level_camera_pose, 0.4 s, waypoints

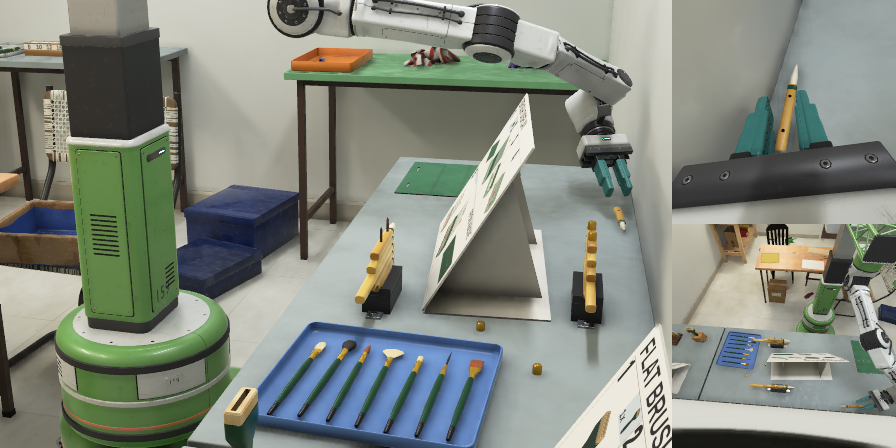R 554 511 1737, 10 58 -81, -99 0 -12, 27. Base. Camera 1373, 0 32 95, 100 1 0
R639628684510558419401500488027 B500500500

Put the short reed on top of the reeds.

R640638683
